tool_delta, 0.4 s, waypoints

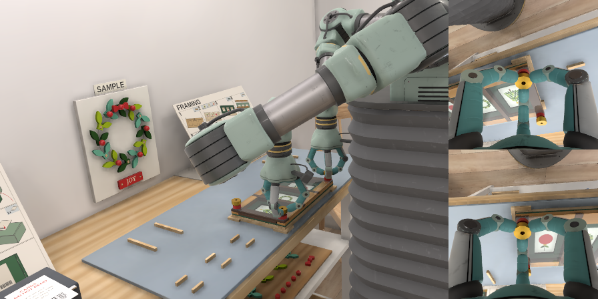R 266 440 1115, -1 100 0, -94 -1 -34, 21, tips 0 -20 132, 16 8 131, -15 7 131. L 102 436 892, 0 100 0, -43 0 -90, 21, tips 0 19 132, 15 -8 132, -16 -9 132. Base. Camera 492, -3 28 96, 100 9 0

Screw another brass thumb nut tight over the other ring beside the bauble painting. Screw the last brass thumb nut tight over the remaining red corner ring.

R499500502500500552484t500506497i493496496m507496496 L500501501500500552485t500496499i495503497m507504496 B500500500
